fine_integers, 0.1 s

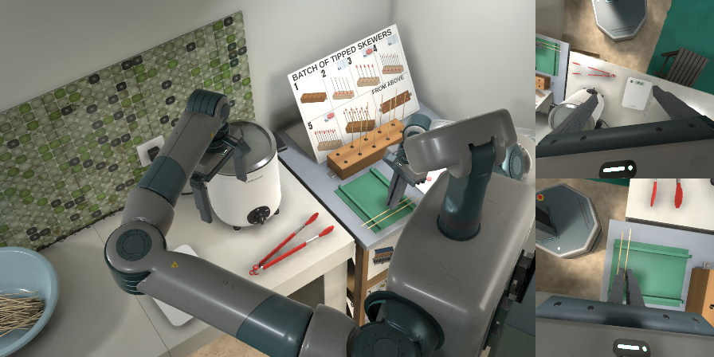R 353 -488 43, 11 24 -97, 90 -43 0, 7. L 577 -38 411, 0 0 -100, 0 100 0, 128. Base. Camera -92 690 1518, 41 -54 -74, -85 -53 -8
35305,-48759,4313,-25244,-15884,-3367,684,57712,-3752,41071,6,-31395,-34,12800,0,0,0

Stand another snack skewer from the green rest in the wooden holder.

35367,-48743,3189,-25247,-15895,-3359,842,57694,-3760,41083,2,-31398,-19,12800,1,1,-1
